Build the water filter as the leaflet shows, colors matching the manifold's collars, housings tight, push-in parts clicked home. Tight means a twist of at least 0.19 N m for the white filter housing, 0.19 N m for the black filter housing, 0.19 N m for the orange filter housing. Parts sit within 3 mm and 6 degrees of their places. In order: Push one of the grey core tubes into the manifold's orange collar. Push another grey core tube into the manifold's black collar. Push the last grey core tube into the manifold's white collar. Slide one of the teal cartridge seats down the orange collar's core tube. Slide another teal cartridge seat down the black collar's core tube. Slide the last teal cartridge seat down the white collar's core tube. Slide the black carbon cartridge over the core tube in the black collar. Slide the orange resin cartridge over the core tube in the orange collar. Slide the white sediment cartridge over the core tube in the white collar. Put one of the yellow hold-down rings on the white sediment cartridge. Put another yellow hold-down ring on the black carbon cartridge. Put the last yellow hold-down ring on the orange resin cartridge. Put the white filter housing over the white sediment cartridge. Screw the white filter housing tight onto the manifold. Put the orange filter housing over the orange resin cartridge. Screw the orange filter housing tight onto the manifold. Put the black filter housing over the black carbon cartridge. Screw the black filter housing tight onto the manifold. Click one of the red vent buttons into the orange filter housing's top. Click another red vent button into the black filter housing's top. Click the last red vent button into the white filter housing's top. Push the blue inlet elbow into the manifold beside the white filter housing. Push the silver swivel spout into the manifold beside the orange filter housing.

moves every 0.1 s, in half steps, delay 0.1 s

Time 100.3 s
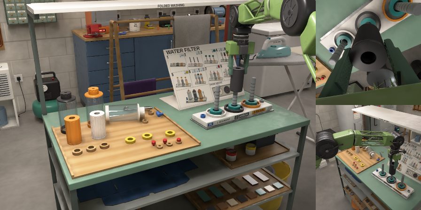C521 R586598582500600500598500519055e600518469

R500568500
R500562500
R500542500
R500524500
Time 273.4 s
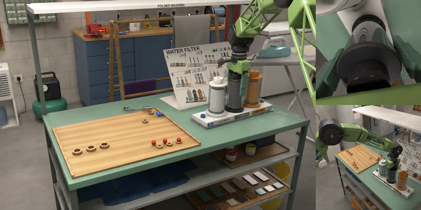C521 R586615582500600500463500593085e596501479

R500498500500502500476
hold
R500500500500500500500
hold
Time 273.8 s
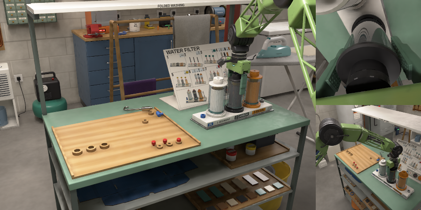C521 R586615582500600500463500593074e596501479

hold
hold
R500500500500534500500
R500500500500568500500
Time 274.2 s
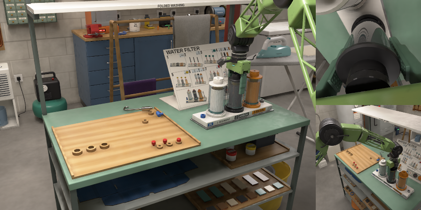C521 R586615582500600500465500594074e596501479

R500500500500582500500
R500500500500584500500
R500500500500584500500
R500500500500584500500
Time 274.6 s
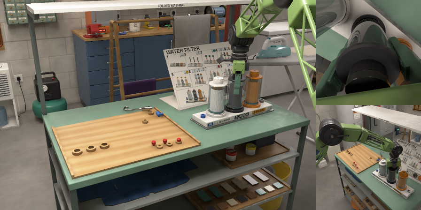C521 R586615582500600500532500595074e596501479

R500500500500584500500
R500500500500582500500
R500500500500582500500
R500500500500584500500
